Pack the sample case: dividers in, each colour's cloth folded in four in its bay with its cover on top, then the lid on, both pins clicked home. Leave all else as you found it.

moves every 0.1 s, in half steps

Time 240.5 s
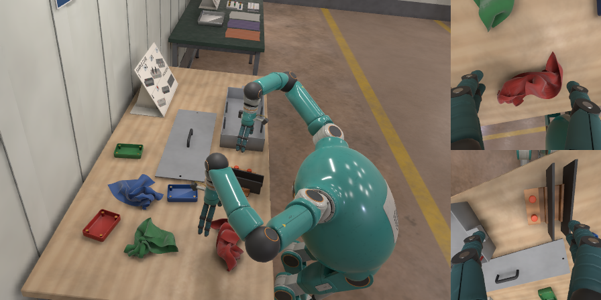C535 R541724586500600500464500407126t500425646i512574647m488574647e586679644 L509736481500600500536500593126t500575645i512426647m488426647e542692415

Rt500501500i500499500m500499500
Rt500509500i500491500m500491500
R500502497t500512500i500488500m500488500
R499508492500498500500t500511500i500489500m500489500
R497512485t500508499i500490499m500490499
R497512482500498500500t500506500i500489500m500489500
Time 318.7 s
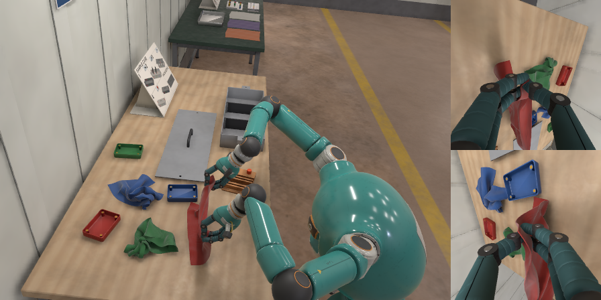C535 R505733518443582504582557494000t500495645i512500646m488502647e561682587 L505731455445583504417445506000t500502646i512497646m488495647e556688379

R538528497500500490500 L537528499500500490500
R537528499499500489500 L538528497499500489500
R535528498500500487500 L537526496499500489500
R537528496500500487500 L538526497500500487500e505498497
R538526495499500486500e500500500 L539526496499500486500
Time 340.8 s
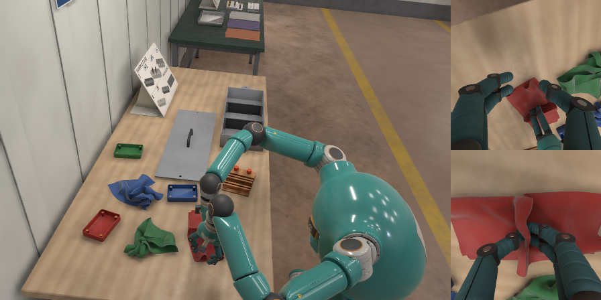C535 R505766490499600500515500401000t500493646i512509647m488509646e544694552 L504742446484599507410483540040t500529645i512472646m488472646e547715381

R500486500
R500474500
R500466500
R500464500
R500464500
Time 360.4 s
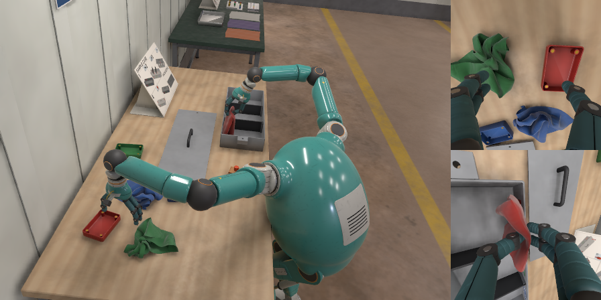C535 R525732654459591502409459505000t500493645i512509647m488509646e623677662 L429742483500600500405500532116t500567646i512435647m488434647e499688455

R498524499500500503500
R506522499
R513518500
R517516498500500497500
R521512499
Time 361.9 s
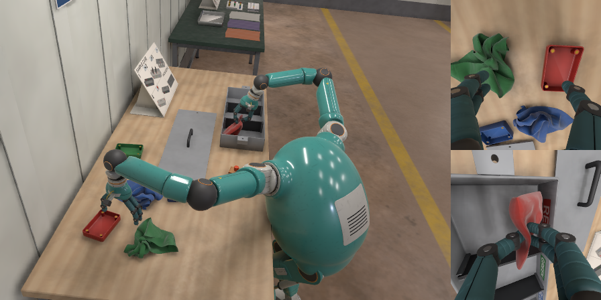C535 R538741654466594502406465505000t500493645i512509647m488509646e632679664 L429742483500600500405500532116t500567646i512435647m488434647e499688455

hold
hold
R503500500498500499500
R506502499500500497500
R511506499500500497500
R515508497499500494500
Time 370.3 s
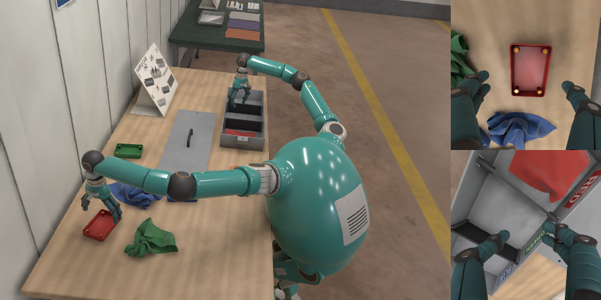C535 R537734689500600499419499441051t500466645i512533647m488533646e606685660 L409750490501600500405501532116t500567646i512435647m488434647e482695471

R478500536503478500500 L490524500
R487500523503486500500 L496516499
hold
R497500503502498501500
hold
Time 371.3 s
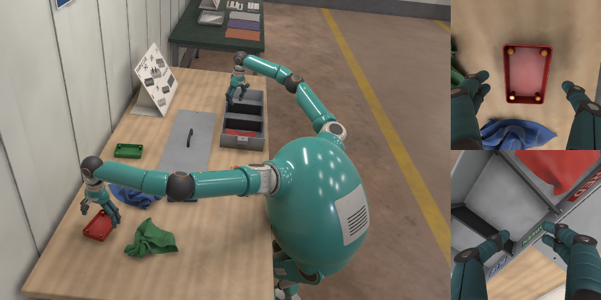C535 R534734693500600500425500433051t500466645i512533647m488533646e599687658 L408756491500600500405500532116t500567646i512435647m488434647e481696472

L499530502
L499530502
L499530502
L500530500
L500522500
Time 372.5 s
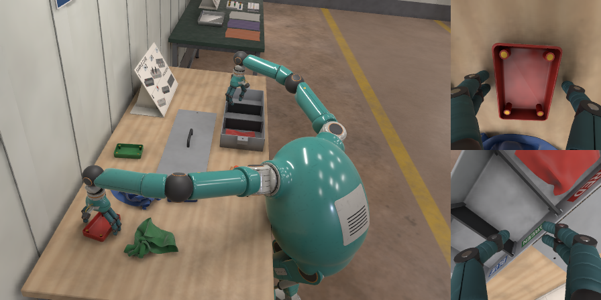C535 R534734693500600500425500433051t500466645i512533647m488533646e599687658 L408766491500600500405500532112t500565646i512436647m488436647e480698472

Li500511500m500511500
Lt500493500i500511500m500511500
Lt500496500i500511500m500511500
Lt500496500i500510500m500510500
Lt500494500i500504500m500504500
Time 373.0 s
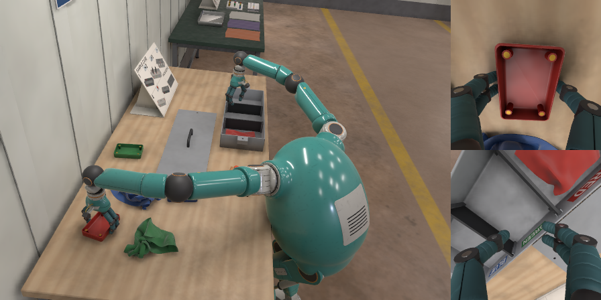C535 R534734693500600500425500433051t500466645i512533647m488533646e599687658 L408765491500600500405500532083t500553646i512453647m488453647e480698472

Lt500503500i500499500m500499500
Lt500491501i500508500m500508500
Lt500478499i500518498m500518498
Lt500468496i500525497m500525497
hold
Lt500467495i500527496m500527496
Lt500469495i500526496m500526496
Lt500471496i500524497m500525497
Lt500473497i500523497m500524497
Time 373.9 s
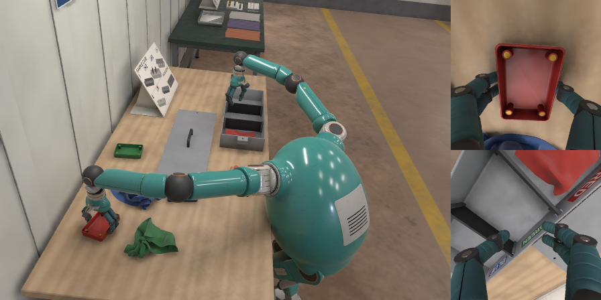C535 R534734693500600500425500433051t500466645i512533647m488533646e599687658 L408766491500600500405500532079t500551645i512455647m488455647e480698472

Lt500474497i500522497m500523497
Lm500522497
Lt500475498i500521498
Lm500521498
Lt500476498i500520498m500520498
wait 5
L500494500
L500486500
L500472500
L500462500
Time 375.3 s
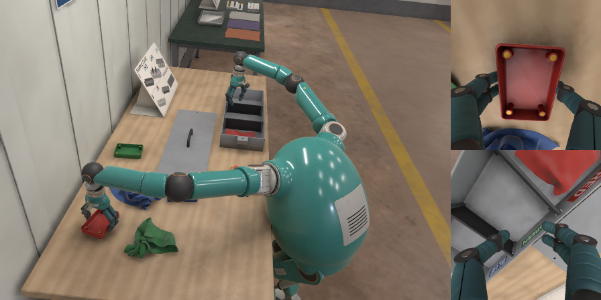C535 R534734693500600500425500433051t500466645i512533647m488533646e599687658 L408761491500600500405500532079t500551645i512455647m488455647e480697472

L501458498
L500458500
L500468500
L500482500
L500492500
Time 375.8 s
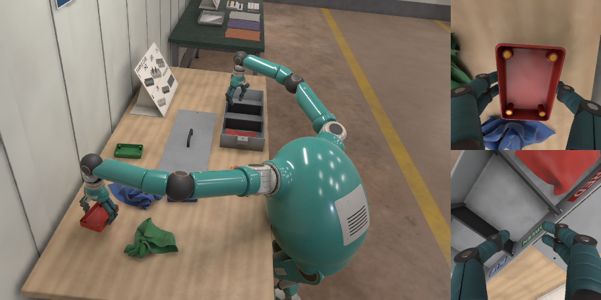C535 R534734693500600500425500433051t500466645i512533647m488533646e599687658 L408753491500600500405500532079t500551645i512455647m488455647e481696472

hold
hold
R508498499 L505496507500502500500
R518496500 L510490513500504500500
R536488501 L520480526499506502500
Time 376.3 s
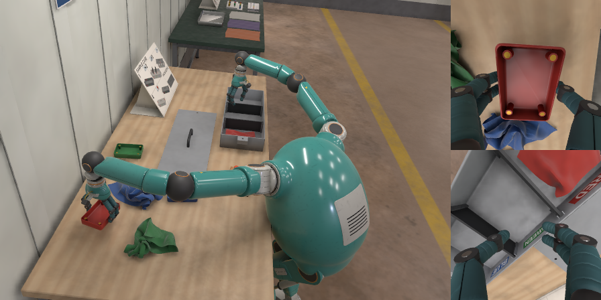C535 R537734693500600500425500433051t500466645i512533647m488533646e601687659 L409752493500600500406500534079t500551645i512455647m488455647e481696472

R550484499 L530472540500510500500
R555482499e561476514 L541462554500514500500
R555484499 L548456565500516500500
R555484499 L551458570500518500500
R555484499 L553464574500518500500
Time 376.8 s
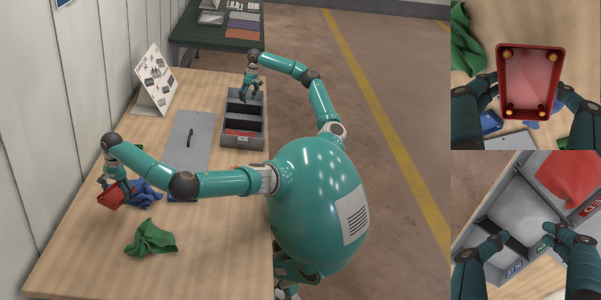C535 R552729693500600500425500433051t500466645i512533647m488533646e618682663 L421741510499600500412500547079t500551645i512455647m488455647e484693469

R554484497 L554470580501518498500
R555486496 L554478583501518498500
R555488493 L552484581501518498500
R556490491 L554488583501518498500
R556492489 L554492583501518498500
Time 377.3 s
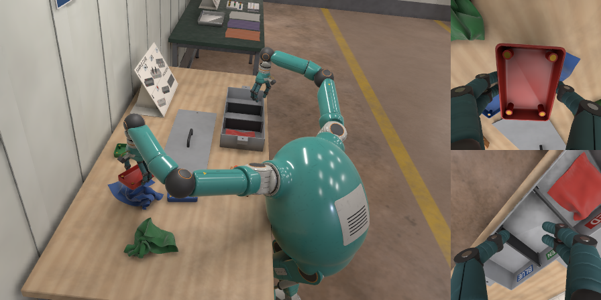C535 R567726691499600500425500434051t500466645i512533647m488533646e634681664 L436736532500600500421500561079t500551645i512455647m488455647e482693472

R556492489 L554494583500516500500
R555494486e555496493 L553496584500516500500e474506541
R554496484 L552498586501518498500e474502551
R554498482 L553498584501518498500
R554500482 L554500583498516499500
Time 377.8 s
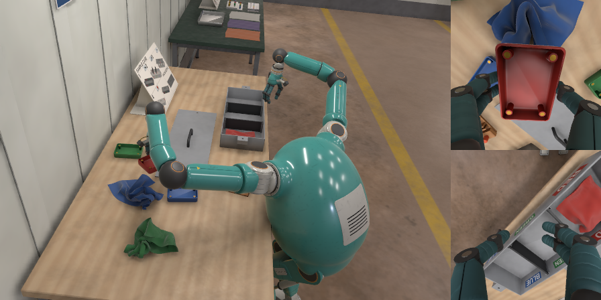C535 R582724687500600500425500434051t500466645i512533647m488533646e650681663 L451735555500600500432500573079t500551645i512455647m488455647e475695484

R554500482 L553498584500516500500
R554500482 L550498584501516498500
R555500480 L551498583501516498500
R552500480 L553498584501518498500
R538500485 L552498586500518500500
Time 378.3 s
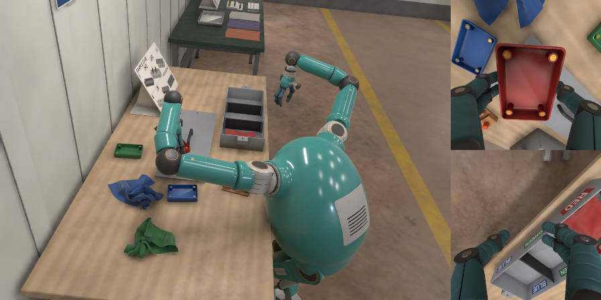C535 R596724682499600500425500434051t500466645i512533647m488533646e665684660 L466734579500600500445500583079t500551645i512455647m488455647e469698504

R522500492 L552498586500516500500e496500584
R510500498 L553498584501516498500e502498584
L553498584503516500500e507496583
L554500583502518501500e515480579
L555500581500518500500e520482580
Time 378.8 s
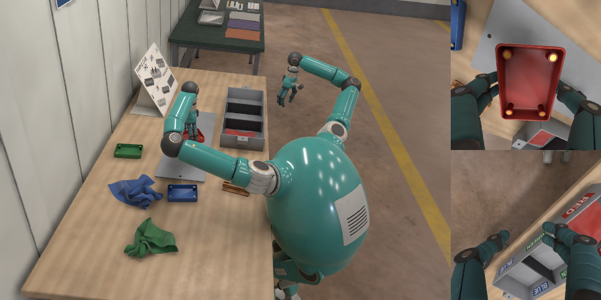C535 R598724681500600500425500433051t500466645i512533647m488533646e667685659 L480734602500600500459500591079t500551645i512455647m488455647e470696528

L558498581501516498500e523492580
L559502579501516498500
L565504576502518501500
L567504573502518501500
L570506570501518498500
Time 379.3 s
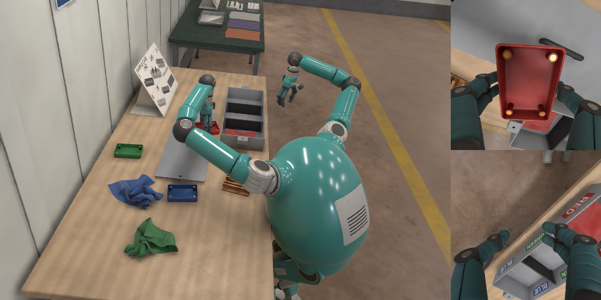C535 R598724681500600500425500433051t500466645i512533647m488533646e667685659 L498735623500600500475500597079t500551645i512455647m488455647e478695550

L571508568501518498500
L576510565502518501500
L579510562502516501500
L579510559500516500500
L580512557500518500500
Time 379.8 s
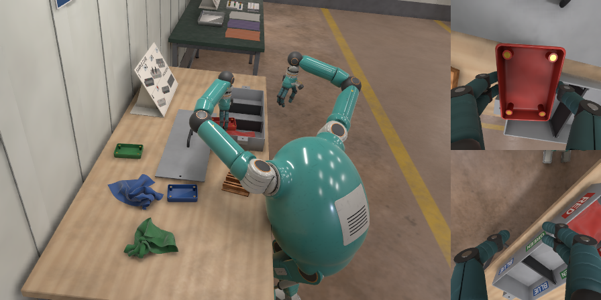C535 R598724681500600500425500433051t500466645i512533647m488533646e667685659 L519738641500600499491501600079t500551645i512455647m488455647e492696570

L581512556501518498500
L580512554503516500500
L567510547502514501500
L553508536500512500500
L535504523501508498500
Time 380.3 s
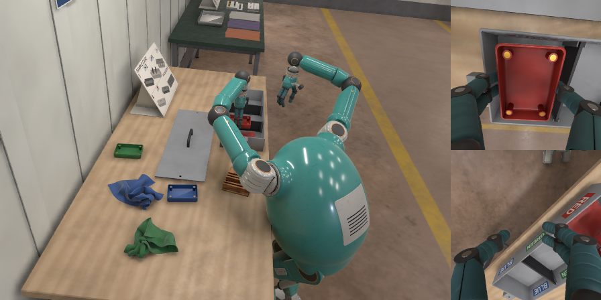C535 R598724681500600500425500433051t500466645i512533647m488533646e667685659 L538741653500600499505501600079t500551645i512455647m488455647e510697583

L520504514
L508502506502502501500
hold
hold
hold
L501504498
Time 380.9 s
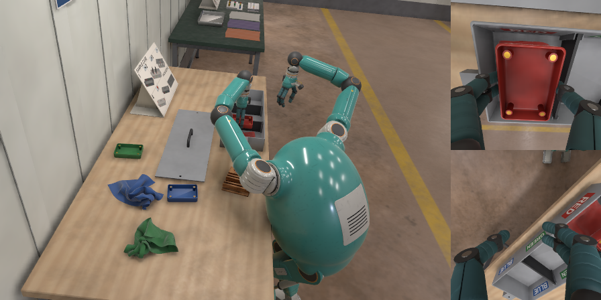C535 R598724681500600500425500433051t500466645i512533647m488533646e667685659 L539741654499600500506500600079t500551645i512455647m488455647e513697585

L504510498
L507518498
L510526498
L508530496
L507532495
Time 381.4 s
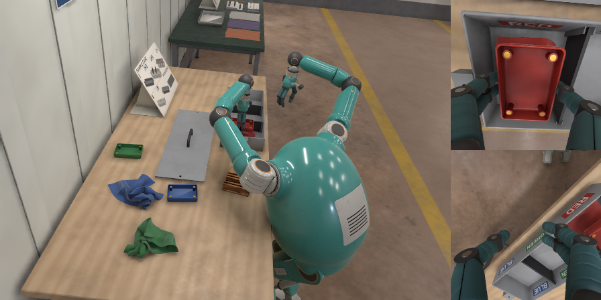C535 R598724681500600500425500433051t500466645i512533647m488533646e667685659 L541747654499600500506500600079t500551645i512455647m488455647e512700585

L504534498
L503532500
L501532498
L500534500
L500532500
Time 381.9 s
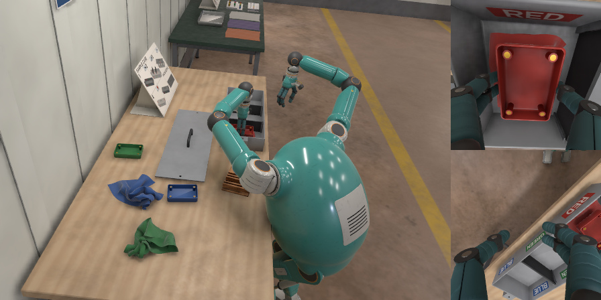C535 R598724681500600500425500433051t500466645i512533647m488533646e667685659 L542756653499600500506500600079t500551645i512455647m488455647e510705585

L500532500
L500524500
L500514500
hold
hold
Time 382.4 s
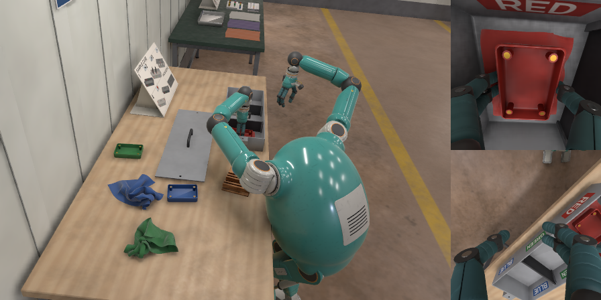C535 R598724681500600500425500433051t500466645i512533647m488533646e667685659 L542761653499600500506500600079t500551645i512455647m488455647e510708585

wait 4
L500502500t500478498i500519498m500519498
Lt500487500i500509500m500509500
Lt500499500i500496500m500496500
Lt500504500i500490500m500490500
Lt500505500i500490500m500490500
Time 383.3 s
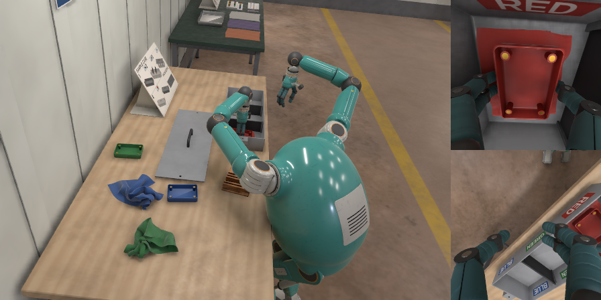C535 R598724681500600500425500433051t500466645i512533647m488533646e667685659 L542761653499600500506500600087t500553645i512449647m488449647e510708585

Lt500505500i500491500m500491500
Lt500502500m500494499
Li500496499m500496499
hold
Lm500499500
Li500501500m500502500
Li500503500m500503500
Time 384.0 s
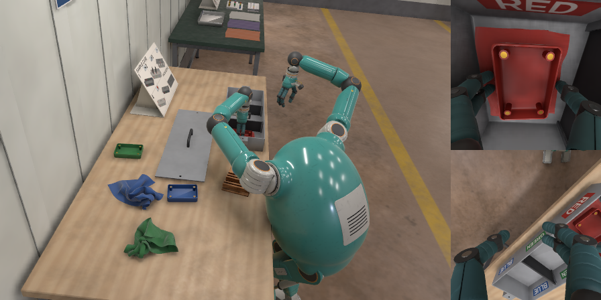C535 R598724681500600500425500433051t500466645i512533647m488533646e667685659 L542761653499600500506500600096t500556645i512443646m488443646e510708585

hold
hold
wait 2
L500490500
L500478500
L500460500
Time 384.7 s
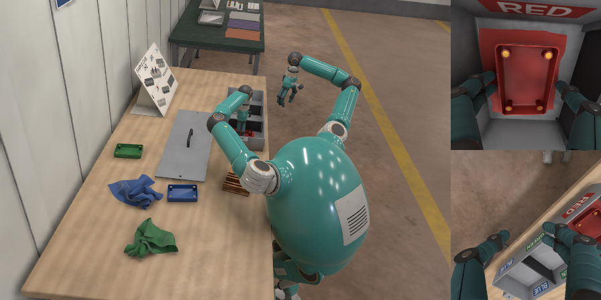C535 R598724681500600500425500433051t500466645i512533647m488533646e667685659 L542758653500600500506500600095t500556645i512445646m488444646e510707585

L498444499
L498436493
L496438486498502499500
L492444475498504499500
L489448466500504500500
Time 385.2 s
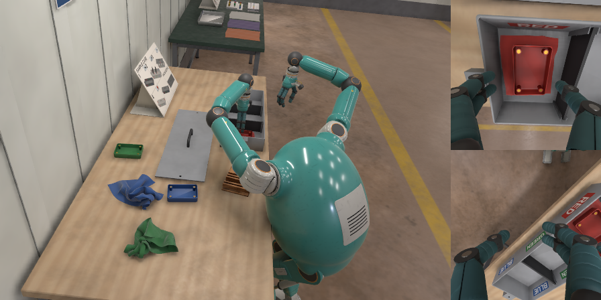C535 R598724681500600500425500433051t500466645i512533647m488533646e667685659 L540742649500600500508500600095t500556645i512445646m488445646e509698583

L486454457500506500500
L485460452500506500500
L484462451500506500500e464470465
L484464453499506502500e471460463
L488474464497506500500e480468471
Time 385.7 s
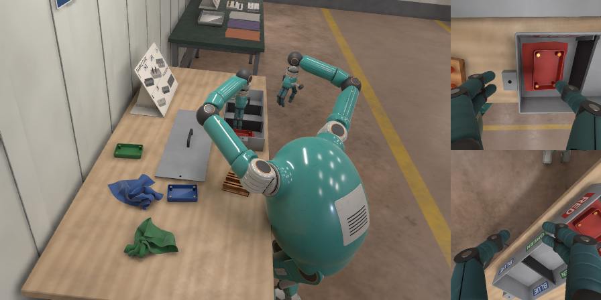C535 R598724681500600500425500433051t500466645i512533647m488533646e667685659 L536731636499600501514500599095t500556645i512445646m488445646e499690574

L493484477498504499500
L498494490
hold
L500498500
hold
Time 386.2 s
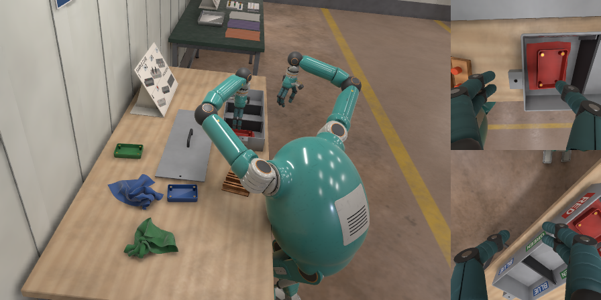C535 R598724681500600500425500434051t500466645i512533647m488533646e667685659 L536730634500600500515500599095t500556645i512445646m488445646e497688571

hold
hold
B499501503
B497504510
B493509521
R498498496 B489513533
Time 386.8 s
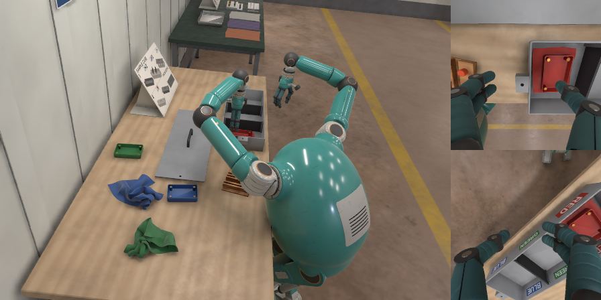C535 R591725678500600499428499430051t500466645i512533647m488533646e663685658 L531730628500600500510500599095t500556645i512445646m488445646e496688566

B485517544
B482520553
B479523560
B477525567
B475527572
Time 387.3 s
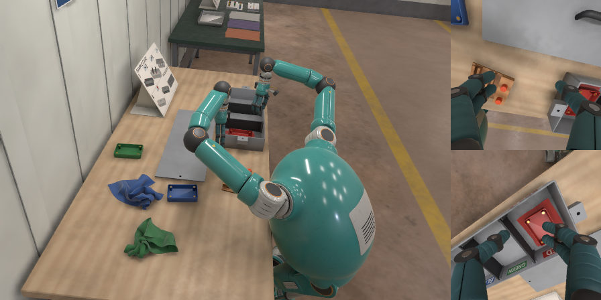C535 R558724653500600500446500416051t500466645i512533647m488533646e635685652 L511730592500600500488500599095t500556645i512445646m488445646e491688526

B474528575
B473529577
B473529577
B474528575
B476527571
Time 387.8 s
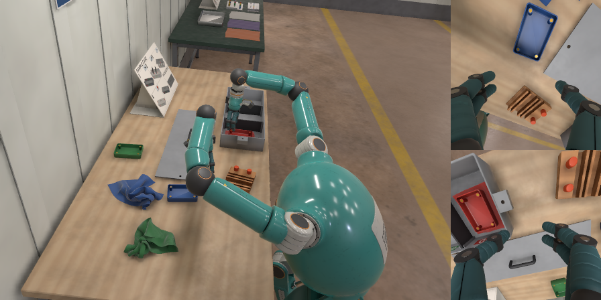C535 R526724612500600500472500404051t500466645i512533647m488533646e599685633 L498730540500600500460500591095t500556645i512445646m488445646e497688471

B477525566
B479522560
B483519551
B487516541
R497502503500500500500 L497502503 B490512531
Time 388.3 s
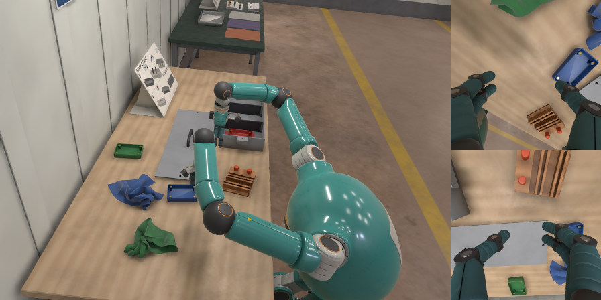C535 R511724580500600500492500400051t500466645i512533647m488533646e577685614 L498730503500600500442500582095t500556645i512445646m488445646e512688433

B493508521
B497504510
hold
hold
hold
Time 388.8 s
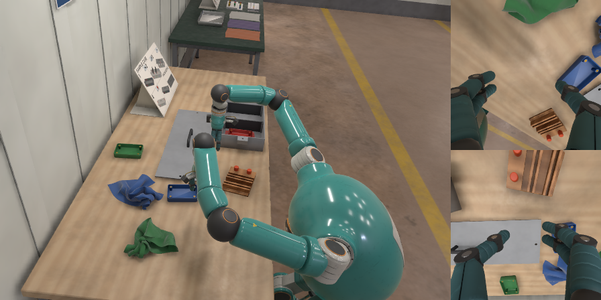C535 R509725576500600500495500400051t500466645i512533647m488533646e573685610 L498730499500600500440500580095t500556645i512445646m488445646e516688427

hold
L501502493500504503500t500499500i500504500m500504500
L497506487498508506500t500491500i500512500m500512500
L496512476496514512500t500489500i500513501m500513501
L497516466495520519500t500490500i500513501m500513501
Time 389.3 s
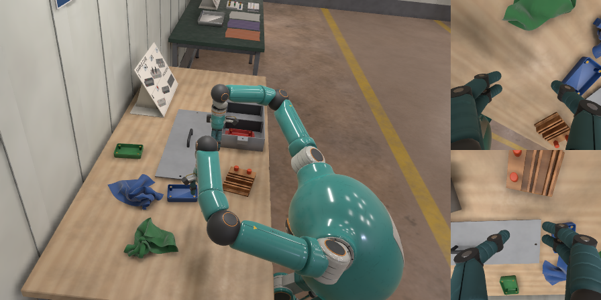C535 R509724576500600500495500400051t500466645i512533647m488533646e573685609 L497732495493600498447498585075t500548646i512456647m488455647e516688424

L496518461494522521500t500494500i500512500m500512500
L496518461494524521500t500495500i500505500m500510500
L496518461494524521500t500495500i500505500m500505500
L494518459495522519500t500492500i500504500m500503500
L494518459495522519500t500497500m500503500
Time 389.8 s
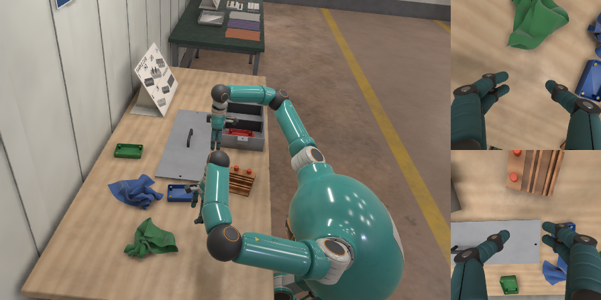C535 R509724576500600500495500400051t500466645i512533647m488533646e573685609 L495736484473596497468494594056t500539646i512465647m488466647e516689412

L496518461494524521500t500488498i500511498m500511498
L496518461494524521500t500499500i500501500m500501500
L494518459494522521500t500490499i500506499m500505499
L494518459494522521500t500501501i500496501m500495501
L494518459494524521500
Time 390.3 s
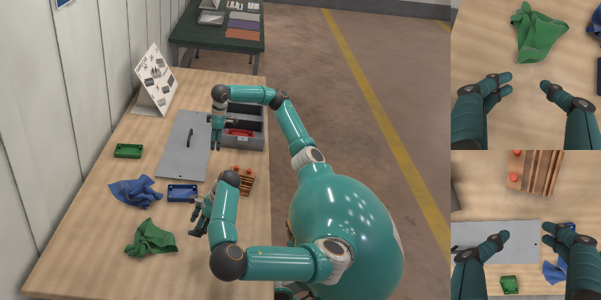C535 R509724576500600500495500400051t500466645i512533647m488533646e573685609 L494741473454589499491496600044t500532645i512470646m488470646e519691399

L494518459494524521500
L495518462495522519500m500498500
L498514470496516512500
L500508482497510507500e512498476
hold
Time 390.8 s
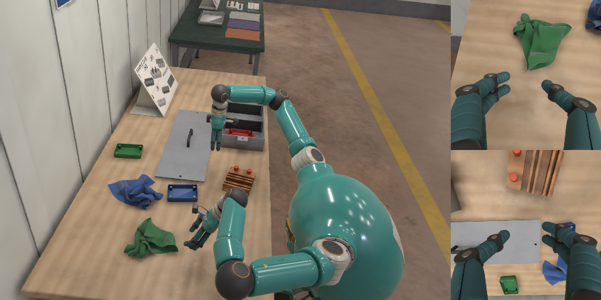C535 R509724576500600500495500400051t500466645i512533647m488533646e573685609 L492745465443582504507500600049t500534646i512467647m488467647e523693387

hold
L500500500500500500500
hold
L500502500t500495500i500504500m500504500
L497504500500504503500t500496499i500503499m500503499
L493510499501508506500t500487497i500510498m500510498
L488520498501514508500t500497500i500502500m500502500
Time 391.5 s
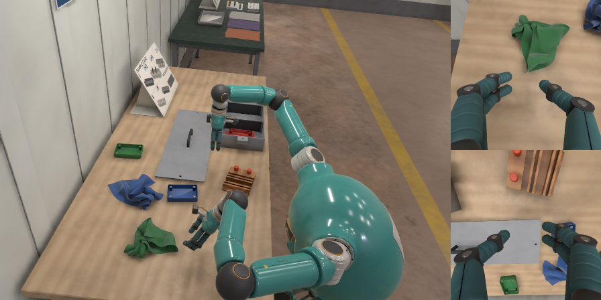C535 R509724576500600500495500400051t500466645i512533647m488533646e573685609 L492746465441581506510500600039t500528645i512472646m488471646e523694386

L483528499504522511500t500491498i500507499m500507499
L481530498504526514500t500504501i500498501m500498501
L481530498504524514500
L482530500503522513500
L480530502502518510500t500503501
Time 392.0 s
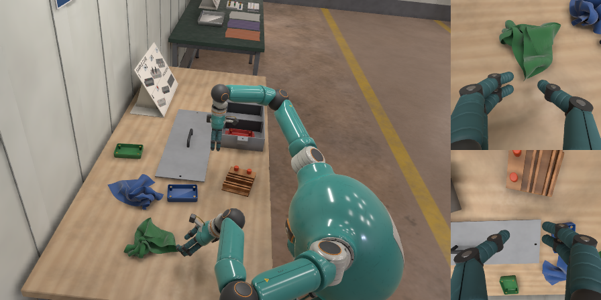C535 R509724576500600500495500400051t500466645i512533647m488533646e573685609 L486754465435573521531500595038t500528645i512473646m488473646e526701378

L477530502502512507500
L475528505502508504500
L477526510
L477524510e491510511
L484520507
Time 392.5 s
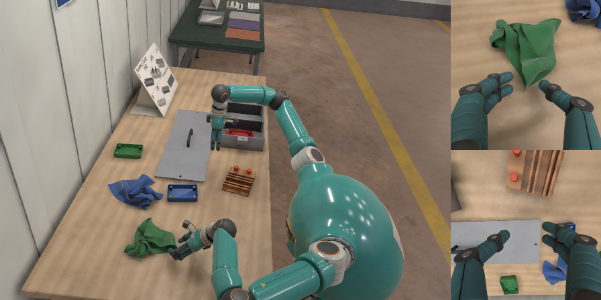C535 R509724576500600500495500400051t500466645i512533647m488533646e573685609 L480761467435571526537500593040t500529646i512472647m488472646e525706377

L491510505
L496506502
hold
hold
hold
Lt500495500i500505500m500505500
